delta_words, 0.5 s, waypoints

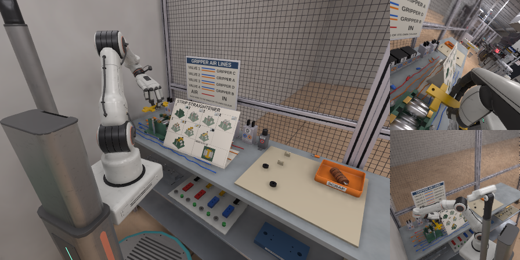R -247 410 1144, 6 100 -4, 75 -7 -65, 24, tips 21 42 176, 34 87 178, 9 88 178, -15 61 79, -31 59 72. Base. Camera 640, -1 45 89, 100 2 0

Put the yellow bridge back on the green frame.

R right 12 down 67 away 86 tipaway 1 tipleft 1 close 15t503525492i498487496m499488494r500500500l501500500 B500500500
